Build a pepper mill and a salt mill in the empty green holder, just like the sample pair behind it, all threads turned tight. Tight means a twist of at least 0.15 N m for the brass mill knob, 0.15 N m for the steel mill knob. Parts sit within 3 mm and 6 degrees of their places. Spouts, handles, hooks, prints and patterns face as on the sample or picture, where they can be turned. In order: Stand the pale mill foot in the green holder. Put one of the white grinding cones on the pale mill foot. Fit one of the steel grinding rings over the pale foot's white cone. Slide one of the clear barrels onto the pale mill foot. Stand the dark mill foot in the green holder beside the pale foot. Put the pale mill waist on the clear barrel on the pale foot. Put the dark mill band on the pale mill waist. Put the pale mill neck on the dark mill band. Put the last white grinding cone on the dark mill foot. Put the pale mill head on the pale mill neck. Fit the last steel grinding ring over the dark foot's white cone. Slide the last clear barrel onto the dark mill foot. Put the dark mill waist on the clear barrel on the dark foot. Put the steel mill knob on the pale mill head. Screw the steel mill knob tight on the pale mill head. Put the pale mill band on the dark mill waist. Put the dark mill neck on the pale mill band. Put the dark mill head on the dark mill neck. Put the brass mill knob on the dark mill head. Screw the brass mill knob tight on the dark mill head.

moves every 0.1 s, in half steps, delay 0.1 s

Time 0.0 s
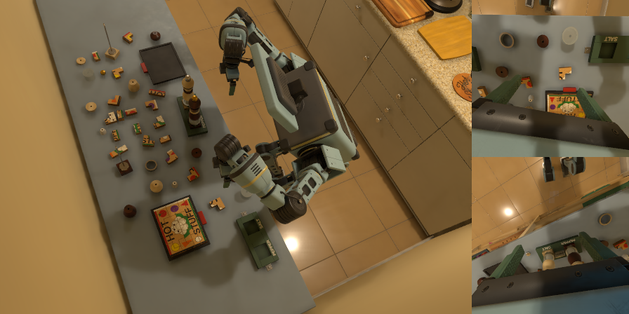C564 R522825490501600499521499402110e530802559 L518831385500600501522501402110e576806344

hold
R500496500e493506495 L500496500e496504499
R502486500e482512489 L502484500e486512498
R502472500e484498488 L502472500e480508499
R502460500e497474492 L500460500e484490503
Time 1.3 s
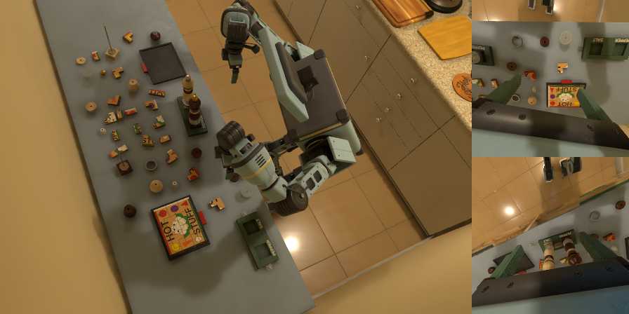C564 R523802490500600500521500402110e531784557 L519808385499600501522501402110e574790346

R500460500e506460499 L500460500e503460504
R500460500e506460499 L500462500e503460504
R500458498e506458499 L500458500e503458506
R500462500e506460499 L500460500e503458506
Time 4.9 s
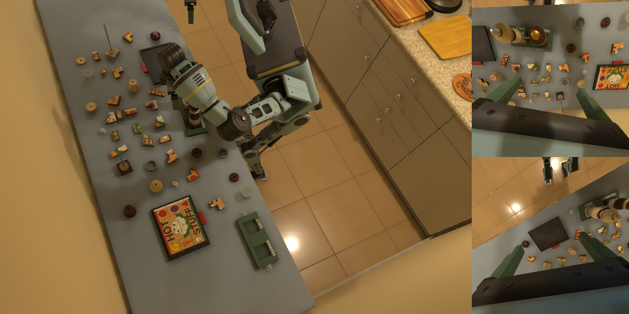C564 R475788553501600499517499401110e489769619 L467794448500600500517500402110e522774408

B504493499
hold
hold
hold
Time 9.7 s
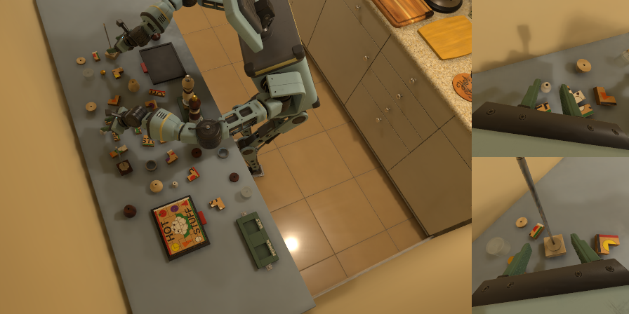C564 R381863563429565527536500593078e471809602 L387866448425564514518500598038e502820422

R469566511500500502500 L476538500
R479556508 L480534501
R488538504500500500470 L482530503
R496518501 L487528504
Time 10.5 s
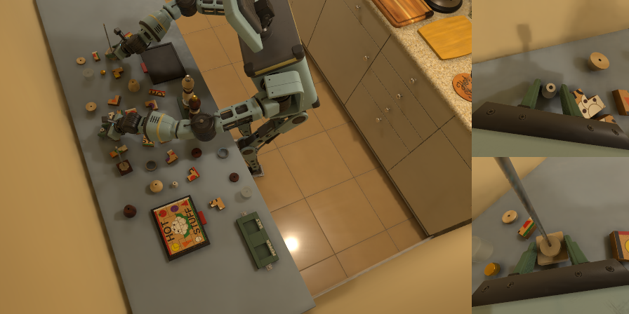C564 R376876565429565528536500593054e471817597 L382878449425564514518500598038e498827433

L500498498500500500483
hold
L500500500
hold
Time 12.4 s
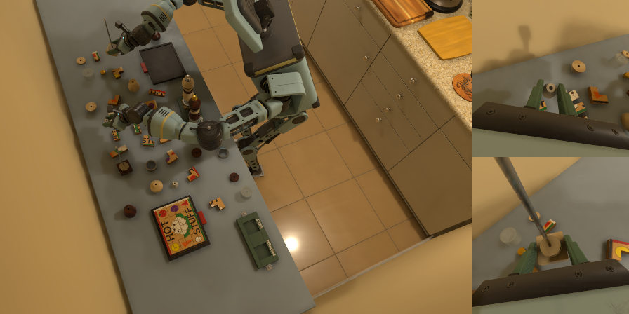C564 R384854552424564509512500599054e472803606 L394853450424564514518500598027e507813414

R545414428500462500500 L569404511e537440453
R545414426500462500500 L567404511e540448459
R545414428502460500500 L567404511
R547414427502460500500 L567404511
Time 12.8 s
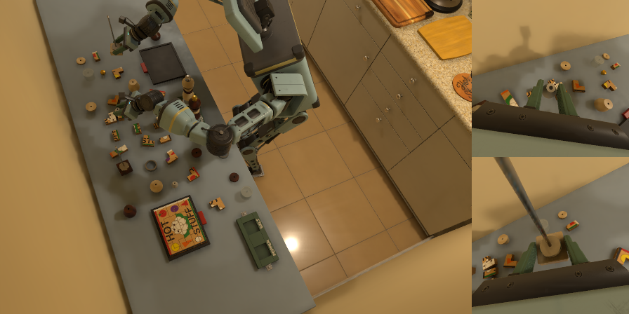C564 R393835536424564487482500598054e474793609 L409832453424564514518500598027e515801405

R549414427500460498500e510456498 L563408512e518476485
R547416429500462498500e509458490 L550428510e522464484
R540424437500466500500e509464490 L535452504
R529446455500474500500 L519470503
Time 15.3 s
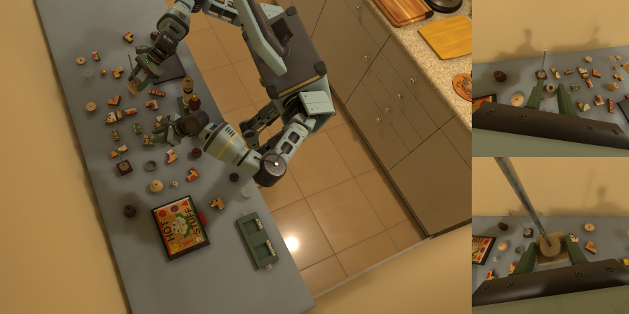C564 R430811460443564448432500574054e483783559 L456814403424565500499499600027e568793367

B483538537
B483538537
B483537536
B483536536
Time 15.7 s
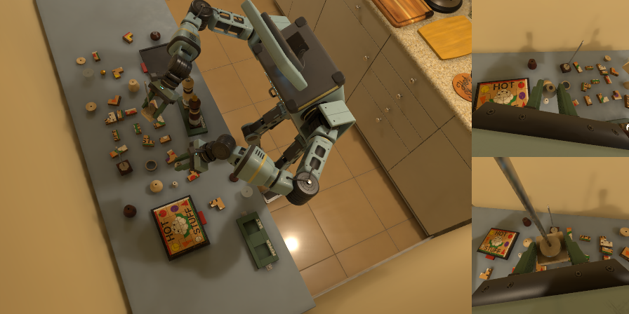C564 R449811429450564442424500566054e490783533 L481814375424565491488499599027e596793352

B483535535
B484534534
B486532532
B487530529
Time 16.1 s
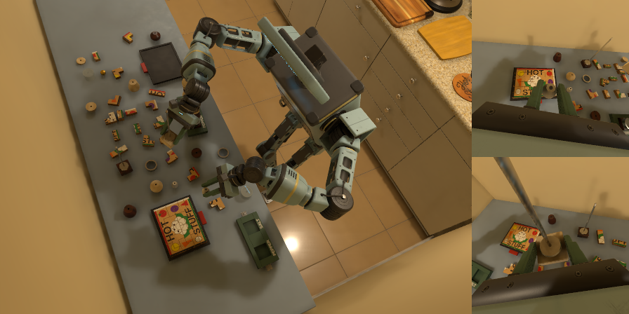C564 R470811402456564437418500557054e500783511 L507814352425564483478499598027e624793341

B488527526
B489523523
B491520520
B493516516
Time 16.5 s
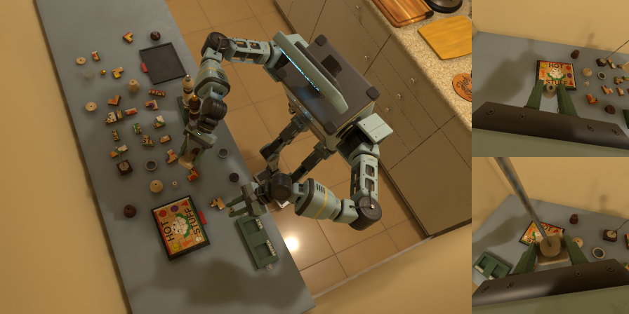C564 R487811384461564434414500551054e508783495 L529814337427564478470499596027e644793335

B494513513
B496509509
B498505505
hold
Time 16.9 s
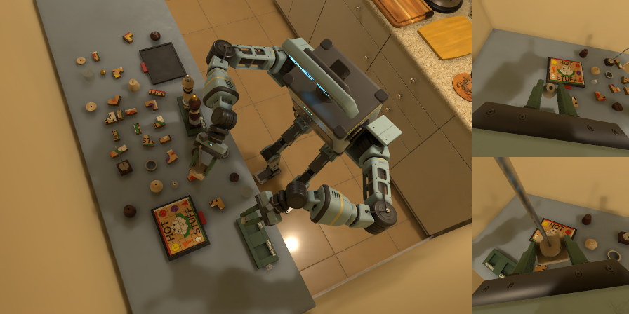C564 R496811376463564432412500548054e511783489 L538814331428564475467499594027e652793333

hold
hold
hold
hold
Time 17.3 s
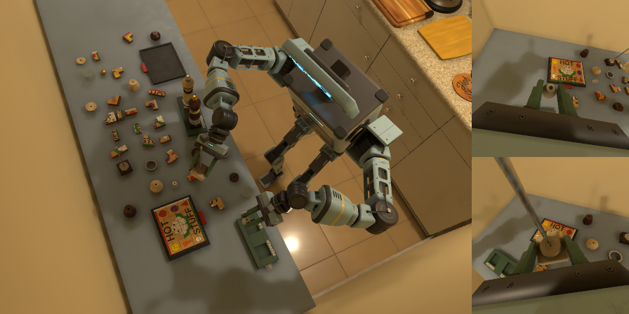C564 R495811376464564432412500547054e511783490 L538814331428565475467499594027e652793333

R511510494500494500500
R524526488500488500500
R545548478500478500500
R564566469500468500500
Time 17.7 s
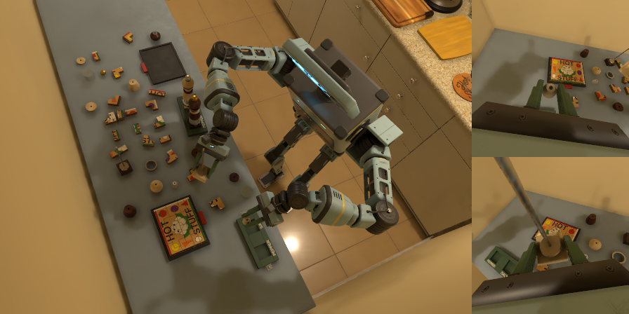C564 R499815374468564430409500542054e511786489 L538814331428565475467499594027e652793333

R579580463500460500500
R585586460500456500500e499546470
R589590459502456500500e503548467
R587590461500456500500e506552463
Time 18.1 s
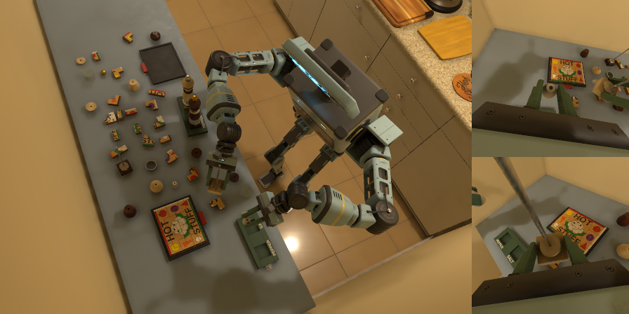C564 R516832366490564424401500513054e510796482 L538814331428565475467499594027e652793333

R587592463500456500500
R585586464500456500500
R585586464502456500500
R578578467500460500500
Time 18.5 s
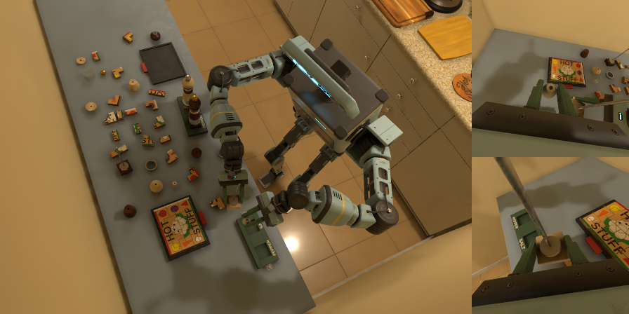C564 R535852358516564425402500480054e514810472 L538814331428565475467499594027e652793333

R561560476500470500500
R540540485500480500500
R523520492498488500500
R512512496500494500500
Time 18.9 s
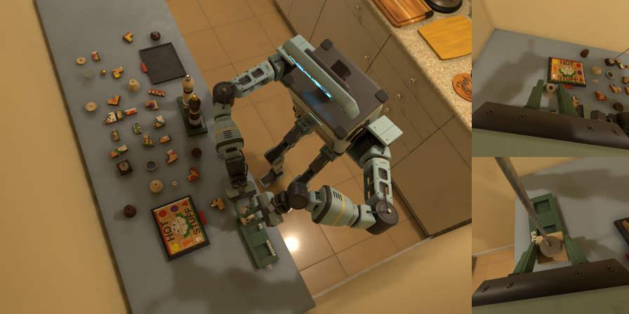C564 R547864353531564430408500460054e518819466 L538814331428565475467499594027e652793333

hold
R502502500
hold
hold
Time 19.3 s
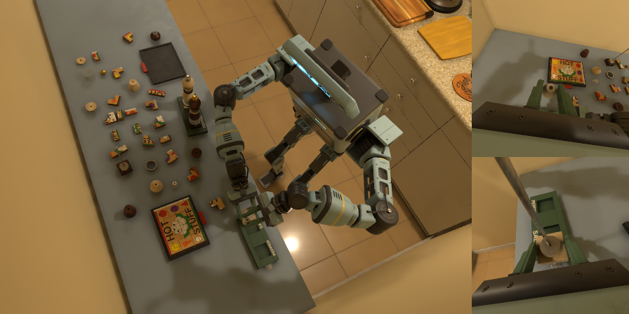C564 R548865352532564430409500459054e518820466 L538814331428565475467499594027e652793333

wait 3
R510500484506500499500
R519502468514500500500
R526504461518500497500
R524506462518500497500
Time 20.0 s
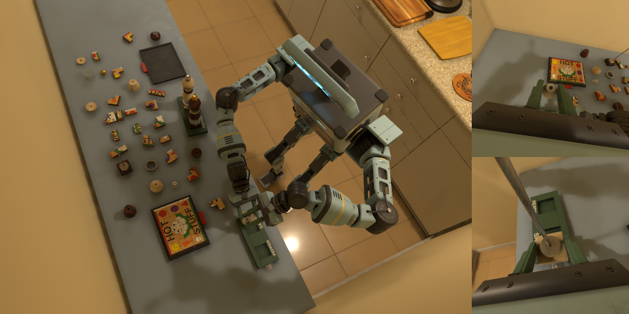C564 R551865348533569435409504458054e524819458 L538814331428565475467499594027e652793333

R516512475512500498500
R506516489
R499516496
R499510496
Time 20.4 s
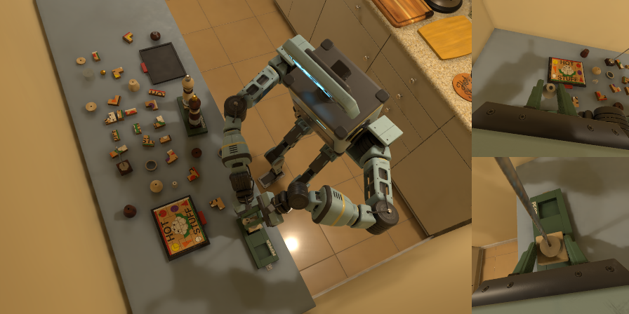C564 R554869343534573440409508459054e530821452 L538814331428565475467499594027e652793333

R493504493
R489502492
R491502495497500507500
R499504496494500511500
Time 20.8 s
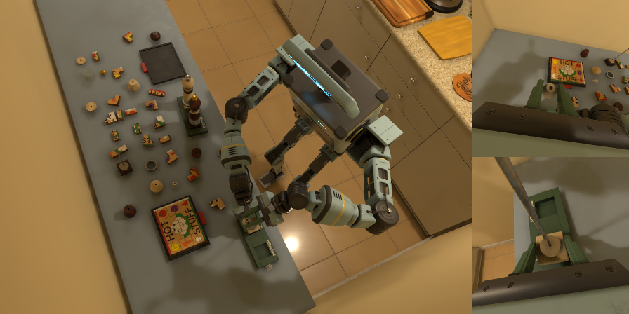C564 R553870342534573440409508458054e531821451 L538814331428565475467499594027e652793333

R505502491494500511500
R508502489495500509500
R507504491497500505500
R505508493492500499500
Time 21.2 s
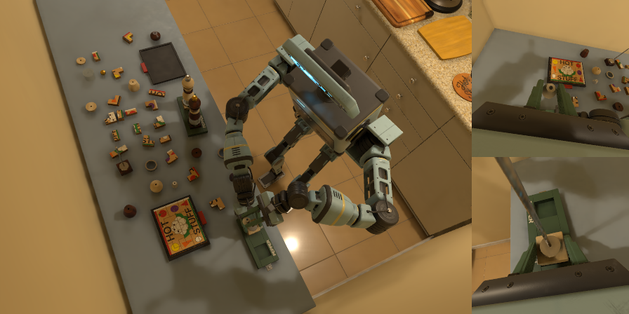C564 R553870341528573438409500459054e531820451 L538814331428565475467500594027e652793333

R504510497487500494500
R502512502485500492500
R502508502485500494500
R502506502491500495500
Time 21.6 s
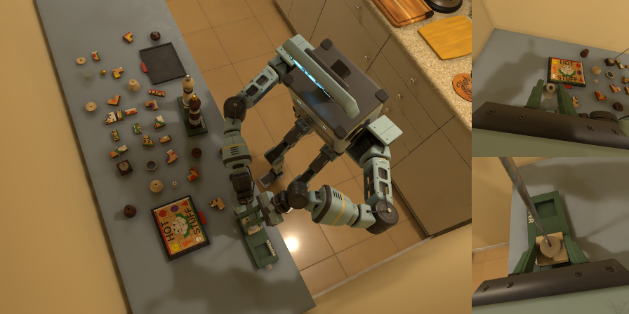C564 R553872342530567432409499459054e528824455 L538814331428565475467499594027e652793333

R502502502495500497500
hold
hold
R500502500500498500520
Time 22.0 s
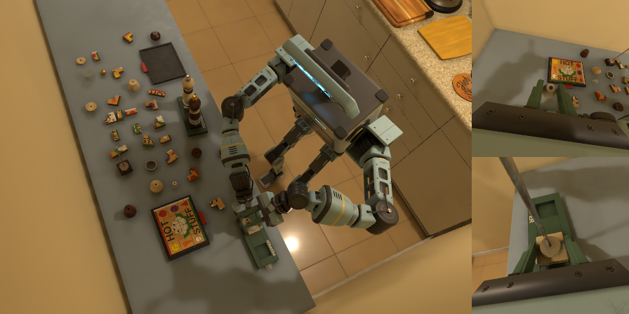C564 R553872342531564430409499459054e527826456 L538814331428565475467499594027e652793333

hold
hold
hold
hold
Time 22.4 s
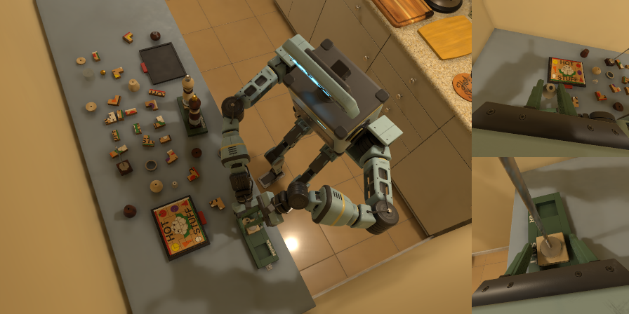C564 R553873342532564430409499458074e528826456 L538814331428565475467499594027e652793333

hold
R489486522 L503500518500498500500
R479472546500502500500 L506500537500496500500
R467452568500506500500e441448562 L510500561500494500500
R461436585502512500500e436432579 L515500577500492500500
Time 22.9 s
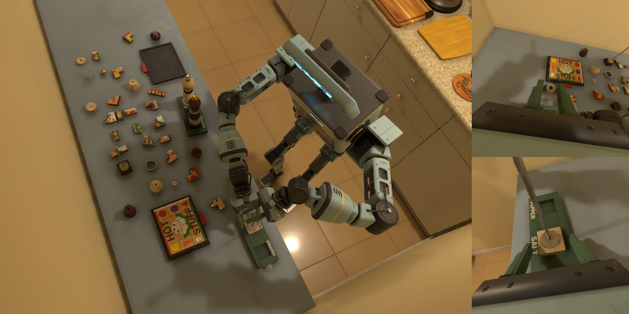C564 R549867351530564429408499460074e519820464 L539814338428564473464499593027e652792334

R461424594502518500500e440424591 L517500576498492500500
R465420593500522500500 L513500567498492498500
R462418589500524500500 L508500547
R455416582502524498500 L505500528500498500500
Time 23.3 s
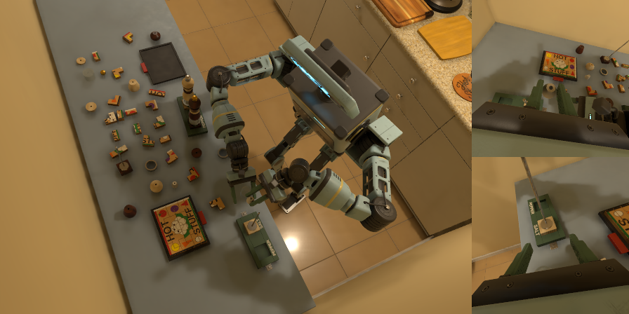C564 R541849371519564425403499475074e509804484 L542814353430564469459500591027e648789335

R438412565502526498500 L502500512
R422412541500526500500e492450562
R408414521500526500500
R400416508502524500500
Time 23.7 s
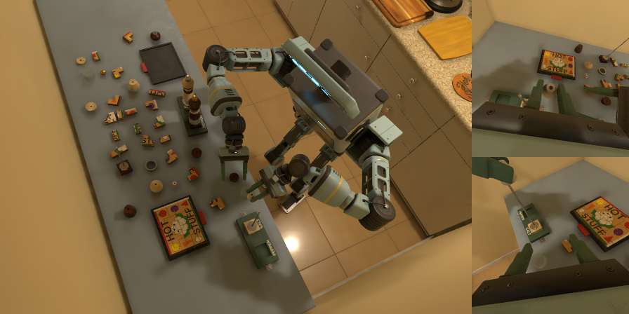C564 R525830381504564423400500494074e506794498 L542814354430564469459500591027e648789335

R405424503502522500500
R417434501500520500500
R441452502498514500500 L502500500
R468474501500508500500
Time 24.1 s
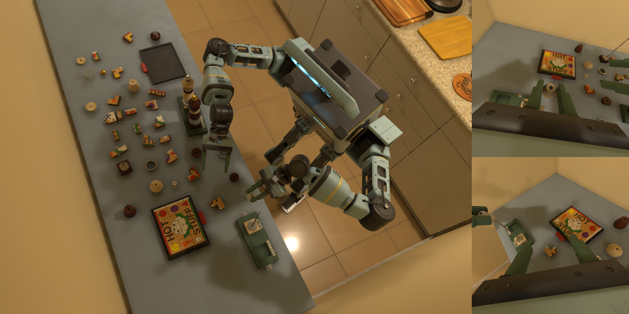C564 R507817382494564423400500508074e507790500 L543814354430564469459500591027e648789335

R484488501500504502500
hold
hold
hold
hold
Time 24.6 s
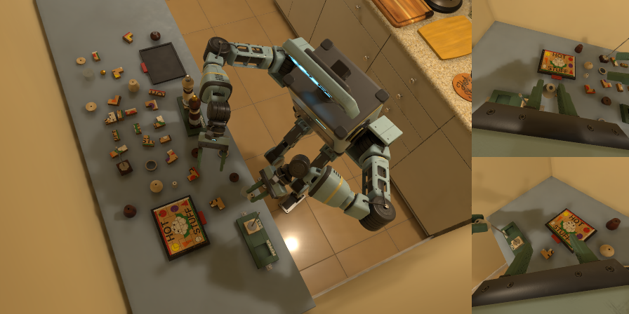C564 R505815382492564424400499510074e507789500 L543814354430564469459500591027e648789335

L510504484
L523508466
L533512452
L534514450502500500500e553512489
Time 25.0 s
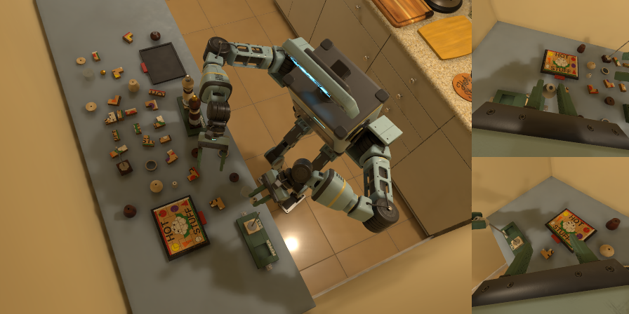C564 R505815382492564424400499510074e507789500 L547816348430564469459500591027e654791333

L526516461
R500500500 L516514477
L507516491
L502514498
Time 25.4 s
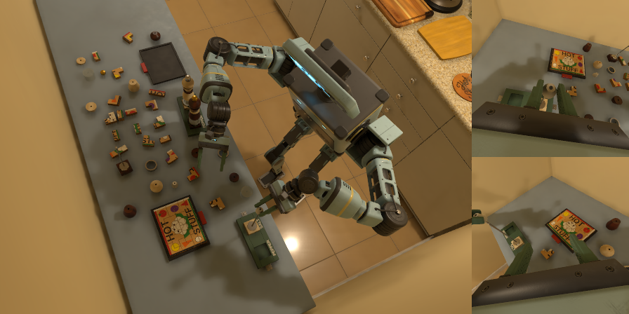C564 R505815382492564424400499510074e507789500 L551819342430564469459500591027e660794332

L500514500
L500516500
L500516500
L500516500
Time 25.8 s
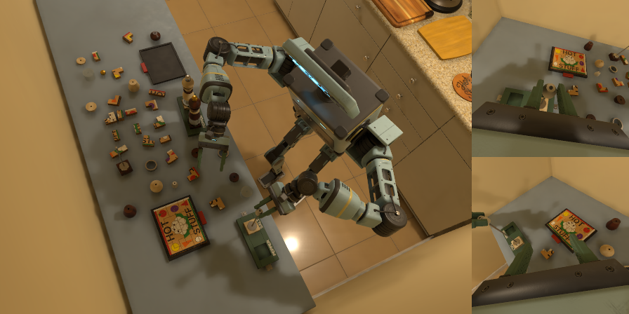C564 R505815382492564424400499510074e507789500 L551822342430565469459500591027e661795332

L500510500
hold
hold
L500524500
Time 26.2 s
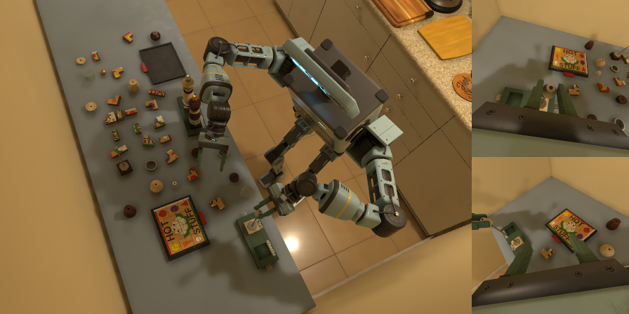C564 R505815382492564424400499510074e507789500 L551824342430564469459500591027e661796332

L500550500
L500570498e503530495
L500580500e501532496
Re502496500 L500584500e496536499
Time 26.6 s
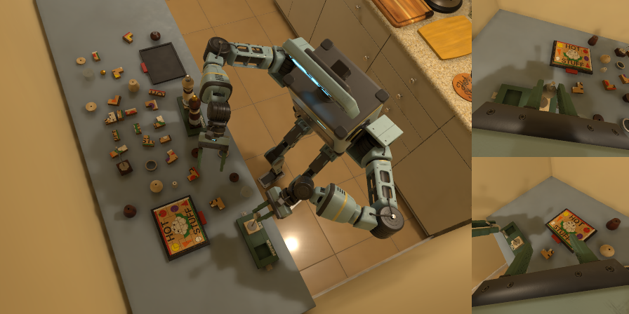C564 R505815382492564424400499510074e507789500 L551838342430564469459500591027e661802331

L500586500e496540499
L498584500e498538498
L500588500e496540499
L500572500
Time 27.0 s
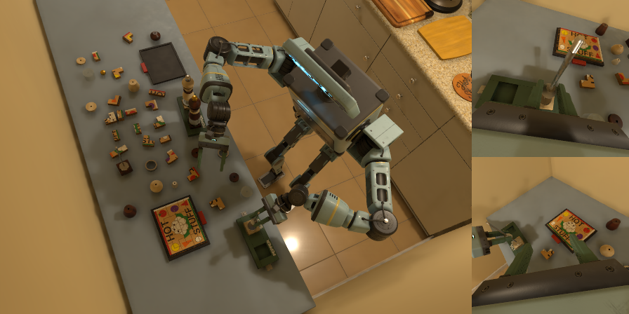C564 R505815382492564424400499510074e507789500 L551857342430565469459500591027e660811331

L500558500
L500544500
L500528500500500500514
L500512500
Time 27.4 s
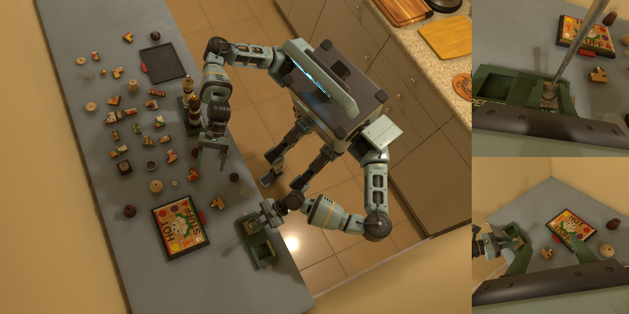C564 R505815382492564424400499510074e507789500 L551866342430564469459500591027e659816331

hold
hold
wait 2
L522486511
L545472525500500500529e534486498
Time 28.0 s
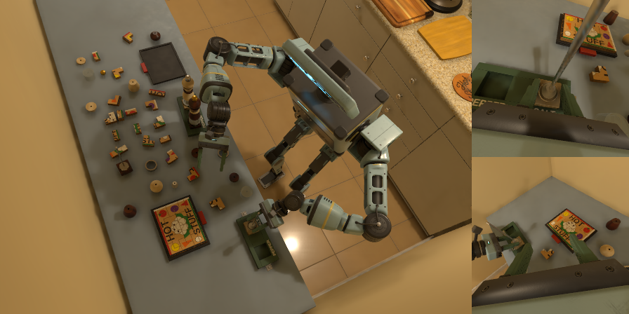C564 R505815382492564424400499510074e507789500 L551867342430565469459500591041e661816331

L553460548500506500500e540478497
L546456571500514500500e528480499
L532458596500522500500e510482498
L517458615500528500500e486480498
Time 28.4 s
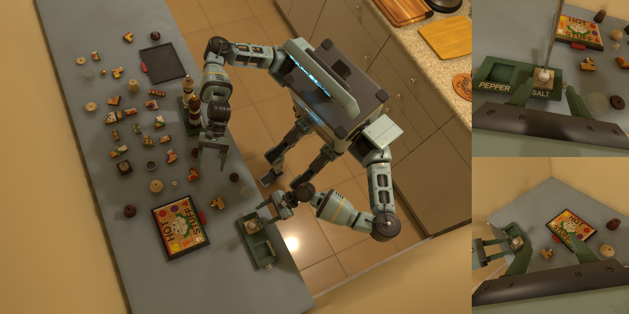C564 R505815382492564424400499510074e507788500 L562858354428564474466500594070e667812331

L497468620500532500500e458484501
L479480617500532500500e432488505
L456498617500532500500e407498511
L436512618500534500500e390508520
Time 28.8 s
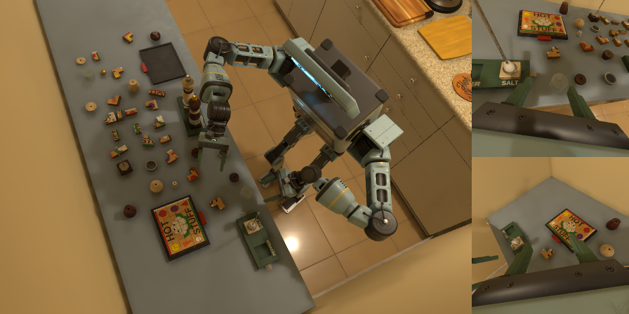C564 R505815382492564424400499510074e507788500 L560852380424564491488500599070e652809332

L427520613502534500500e389516530
L423522612500534500500e391514538
L423522610500532500500e394512546
L425524608500532500500e401512553
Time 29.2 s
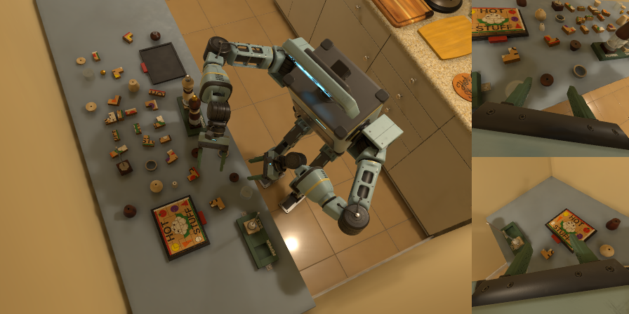C564 R505815382492564424400499510074e507788500 L544856405424564510514500599070e628812340

L433522596500530500500e417508552
L446516578500524502500e436504545
L464512553502516502500
L480506528502508500500
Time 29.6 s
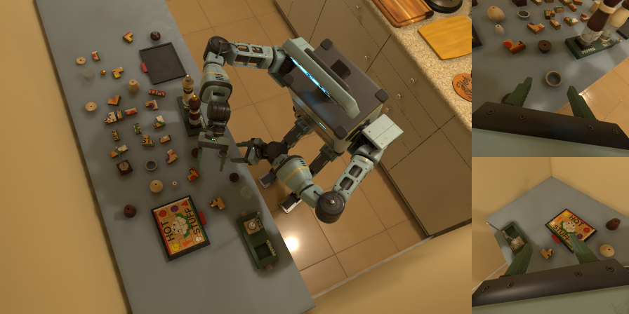C564 R505815382492564424400499510074e507789500 L530861425428564525533500594070e613814350

L491500510
hold
hold
hold
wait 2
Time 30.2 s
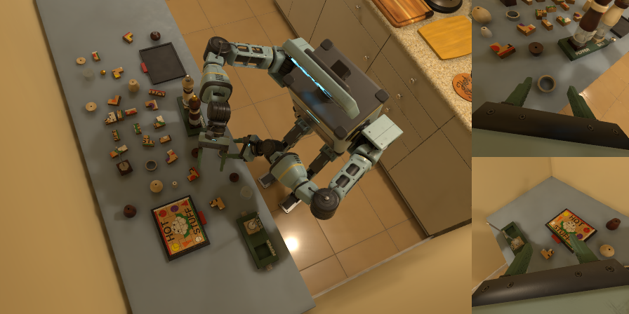C564 R505815382492564424400499510074e507789500 L528861427428564527535500594070e612814351

hold
L488518502
L473538507
L463554510498500500500e478534526
L459560511e476536528
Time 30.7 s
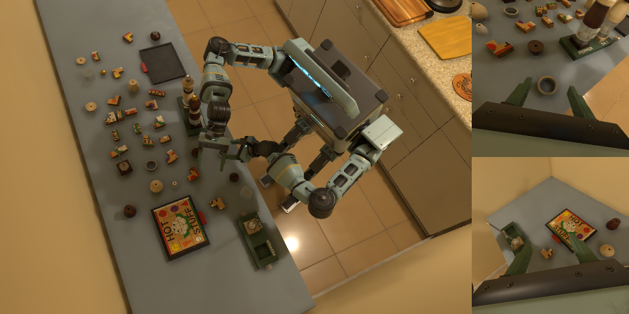C564 R505815382492564424400499510074e507788500 L523868428428564527535500594070e609819354

L471554509e484534523
L487540504e492528513
L494516501500500502500e499512504
L500508502
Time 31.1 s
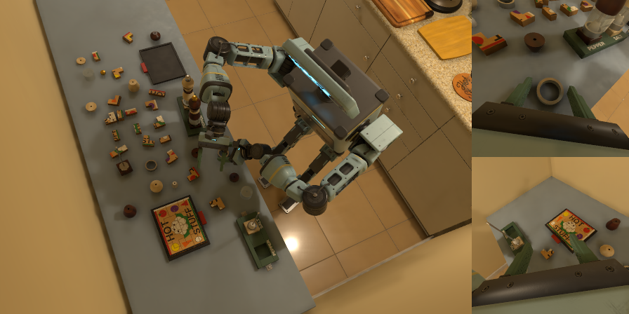C564 R505815382492564424400499510074e507789500 L519877429428564527535500594070e607824358

hold
L500500500500500500475
hold
hold
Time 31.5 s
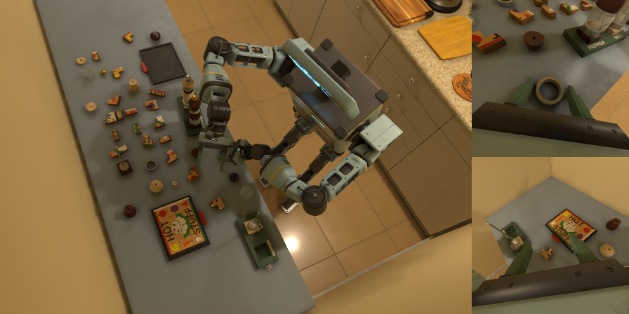C564 R505815382492564424400499510074e507788500 L519877430428564527535500594051e607824358

hold
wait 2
L501474496
L502446489500496500500
L509424470500488500500e515450477
